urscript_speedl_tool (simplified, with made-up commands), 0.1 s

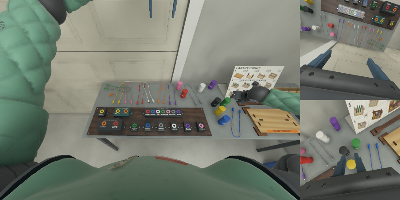R 615 601 448, 19 83 52, 94 0 -35, 27. L 65 184 704, 0 100 0, -100 0 0, 110. Base. Head 0 54. Camera 819, 0 81 58, 100 0 0

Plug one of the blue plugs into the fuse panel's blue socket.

right: speedl(in_tool([-0.034, 0.222, 0.077, 0.01, 0.18, 0.00]), a=5)
right: rq_move(192)
left: speedl(in_tool([0.000, 0.000, 0.000, 0.00, 0.00, 0.00]), a=5)
left: rq_move(0)
set_base([0.000, 0.000, 0.00])
set_head([0.00, 0.00])
